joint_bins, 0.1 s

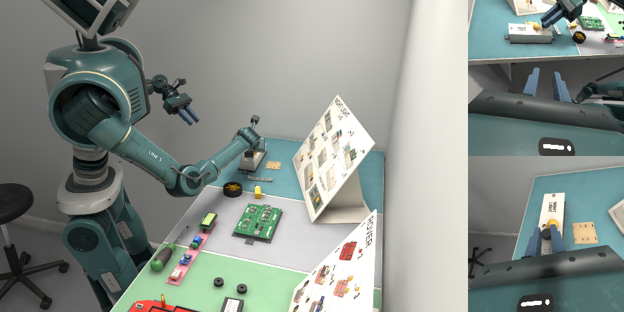R joints 39 -7 -48 65 -122 52 -43, 494 206 76, 15 81 -57, 98 -18 0, 19. L joints -49 37 47 123 -77 64 -63, 293 370 138, 59 -58 -57, -70 -71 1, 27. Torso joints 483. Base. Camera 275 -1148 732, 11 89 -45, 99 -12 -1

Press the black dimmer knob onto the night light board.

128 128 128 128 128 128 128 1 128 128 128 128 128 128 128 63 128 128 128 128
